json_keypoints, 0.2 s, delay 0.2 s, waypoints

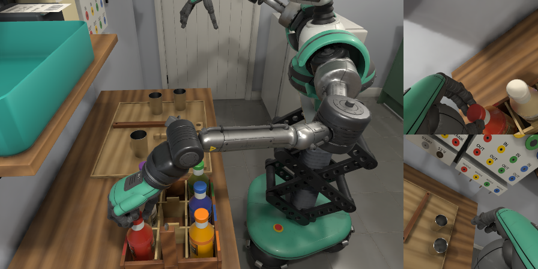R 483 -5 371, 0 0 -100, 100 0 0, 96, tips 15 -12 123, 21 106 124, 4 106 125, -13 107 122, -28 104 102. L 492 688 171, 0 -1 -100, -97 -25 0, 17, tips 20 -32 123, 20 -68 125, 5 -60 125, -10 -43 56, -22 -42 51. Base. Camera 299 1026 641, 14 -80 -58, -99 -17 0
{"right": {"points": [482.8, -4.9, 490.7, 424.7, -4.8, 370.8, 540.7, -4.7, 370.7], "thumb": [14.9, -12.0, 123.1], "index": [21.1, 105.6, 124.2], "middle": [3.9, 106.3, 125.3], "ring": [-12.5, 106.7, 121.6], "little": [-28.1, 104.4, 102.2]}, "left": {"points": [492.0, 689.0, 291.3, 474.0, 683.2, 171.4, 510.2, 692.6, 171.3], "thumb": [20.1, -31.7, 123.0], "index": [19.7, -67.9, 125.3], "middle": [4.6, -60.2, 124.5], "ring": [-9.9, -42.8, 55.5], "little": [-22.4, -41.5, 50.6]}, "base": [0.0, 0.0, 0.000]}

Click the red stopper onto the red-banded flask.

{"right": {"points": [483.5, -3.4, 490.6, 425.4, -3.3, 370.7, 541.4, -3.3, 370.6]}, "left": {"points": [493.5, 688.9, 289.4, 480.4, 683.9, 169.6, 505.0, 690.3, 169.3], "thumb": [18.7, -30.7, 123.1], "index": [21.8, -68.4, 125.5], "middle": [4.2, -61.8, 124.7], "ring": [-10.2, -42.8, 56.0], "little": [-22.1, -41.6, 50.5]}, "base": [-0.1, 0.3, 0.000]}
